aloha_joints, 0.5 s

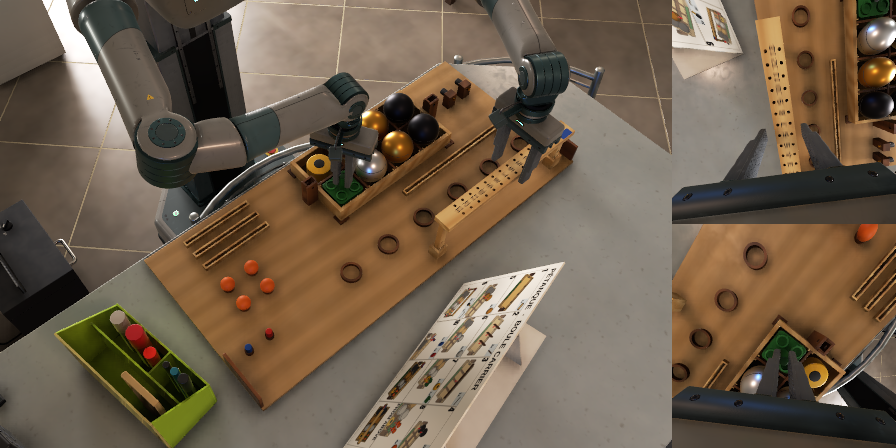R joints 84 20 -97 102 -98 83 -36, 557 -28 978, -1 0 -100, -87 -49 1, 15. L joints 86 19 -82 49 83 -93 -61, 799 213 1063, 0 0 -100, -100 1 0, 62. Torso joints 821. Base. Camera 1197 -598 2181, -40 34 -85, 65 76 0
[1.506, 0.336, -1.434, 0.861, 1.446, -1.616, -1.068, 0.49, 1.466, 0.346, -1.694, 1.787, -1.703, 1.442, -0.625, 0.11, 0.821, 0.000, 0.000, 0.000]

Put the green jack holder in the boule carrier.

[1.506, 0.337, -1.434, 0.862, 1.446, -1.616, -1.068, 0.49, 1.447, 0.344, -1.704, 1.781, -1.725, 1.428, -0.625, 0.00, 0.821, 0.000, 0.000, 0.000]
